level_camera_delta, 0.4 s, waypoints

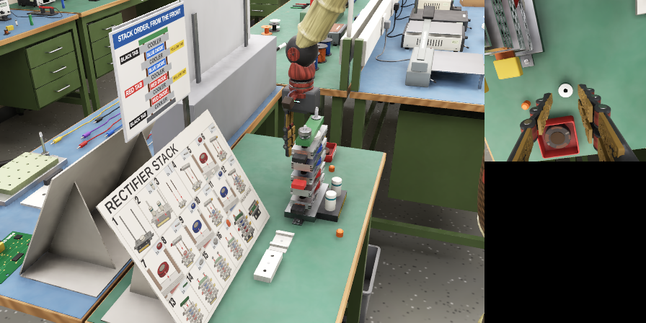R 144 637 1243, 1 100 -1, -88 1 47, 43. Camera 703, -1 48 88, 100 2 0

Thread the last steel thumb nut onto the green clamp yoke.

R498538498501500501500
